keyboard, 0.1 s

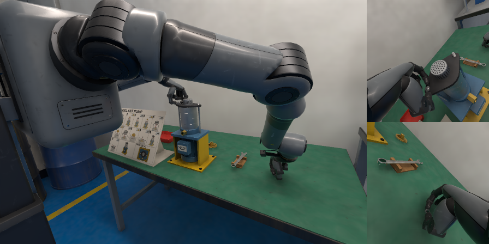R 358 447 634, 0 100 0, 29 0 96, 1, tips 17 34 107, 25 57 109, 6 45 63, -14 42 56. L -39 149 878, 0 100 1, -81 1 -58, 8, tips 17 -29 107, 25 -64 109, 6 -44 75, -13 -40 67. Base. Camera 456, -2 27 96, 100 8 0

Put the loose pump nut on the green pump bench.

R> f1 x1
